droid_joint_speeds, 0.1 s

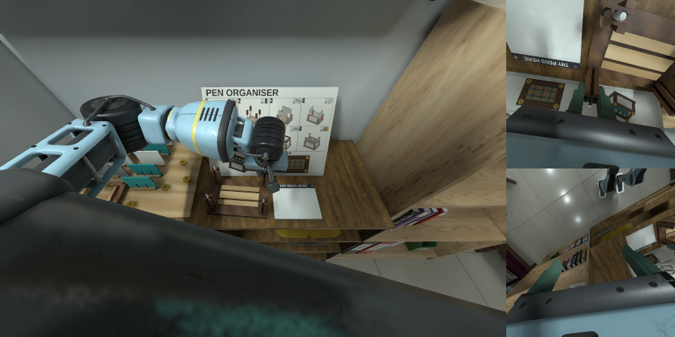R joints 17 120 29 130 -50 90 -132, 290 -321 359, 0 0 -100, 0 100 0, 110. L joints 96 24 -92 107 -116 88 -85, 461 65 83, 25 4 -97, -18 98 -1, 22. Torso joints 471. Base. Head 15 53. Camera 141 19 542, 58 15 -80, 26 -97 0

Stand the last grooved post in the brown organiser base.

[0.00, 0.00, 0.00, 0.00, 0.00, 0.00, 0.00, 0.00, 0.00, 0.00, 0.00, 0.00, 0.00, 0.00, 0.00, 0.69, 0.000, 0.000, 0.000, 0.00, 0.00, 0.00]
